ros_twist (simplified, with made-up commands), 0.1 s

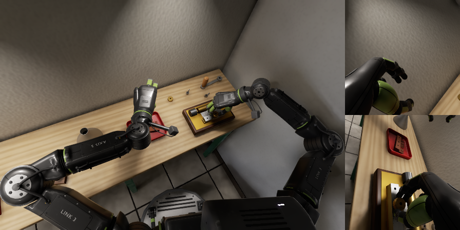R 486 -149 89, 2 2 -100, 19 98 2, 21, tips 15 29 124, 24 65 125, 6 65 125, -10 40 62, -21 40 56. L 519 145 212, 64 -9 -76, -75 17 -65, 42, tips 15 -19 124, 24 -75 126, 6 -75 125, -10 -40 66, -22 -39 59. Base. Camera 111 175 799, 47 -15 -87, -12 -99 10

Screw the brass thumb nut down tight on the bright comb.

right_twist: {linear: {x: 0.003, y: 0.003, z: 0.004}, angular: {x: 0.00, y: 0.00, z: -1.61}}
right_gripper: {position: 0.006}
right_thumb: {thumb_x: 0.000, thumb_y: 0.019, thumb_z: -0.005}
right_index: {index_x: -0.001, index_y: -0.011, index_z: -0.002}
right_middle: {middle_x: 0.000, middle_y: -0.011, middle_z: -0.004}
right_ring: {ring_x: 0.000, ring_y: 0.000, ring_z: 0.000}
right_little: {little_x: 0.000, little_y: 0.000, little_z: 0.000}
left_twist: {linear: {x: 0.000, y: 0.000, z: 0.000}, angular: {x: 0.00, y: 0.00, z: 0.00}}
left_gripper: {position: 0.042}
left_thumb: {thumb_x: 0.000, thumb_y: 0.000, thumb_z: 0.000}
left_index: {index_x: 0.000, index_y: 0.000, index_z: 0.000}
left_middle: {middle_x: 0.000, middle_y: 0.000, middle_z: 0.000}
left_ring: {ring_x: 0.000, ring_y: 0.000, ring_z: 0.000}
left_little: {little_x: 0.000, little_y: 0.000, little_z: 0.000}
cmd_vel: {linear: {x: 0.000, y: 0.000}, angular: {z: 0.00}}
